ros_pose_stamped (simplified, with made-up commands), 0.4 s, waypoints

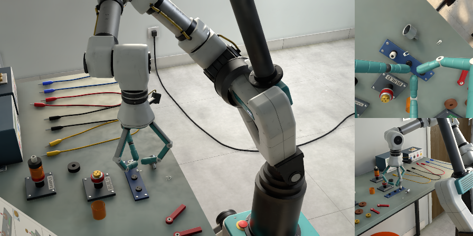R 485 75 30, 2 8 -100, -14 99 7, 13, tips 0 -14 164, 11 6 164, -11 6 164. Camera 668 879 766, -27 -77 -57, -94 33 0
pose: {position: {x: 0.4851, y: 0.0753, z: 0.0303}, orientation: {x: -0.072, y: 0.997, z: 0.038, w: 0.015}}
gripper: {position: 0.0132}
thumb: {thumb_x: 0.0000, thumb_y: -0.0139, thumb_z: 0.1643}
index: {index_x: 0.0107, index_y: 0.0063, index_z: 0.1636}
middle: {middle_x: -0.0109, middle_y: 0.0062, middle_z: 0.1637}

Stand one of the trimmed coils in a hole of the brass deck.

pose: {position: {x: 0.4868, y: 0.0618, z: 0.0253}, orientation: {x: -0.338, y: 0.941, z: 0.018, w: 0.016}}
gripper: {position: 0.0232}
thumb: {thumb_x: 0.0000, thumb_y: -0.0179, thumb_z: 0.1673}
index: {index_x: 0.0158, index_y: 0.0093, index_z: 0.1676}
middle: {middle_x: -0.0159, middle_y: 0.0092, middle_z: 0.1677}
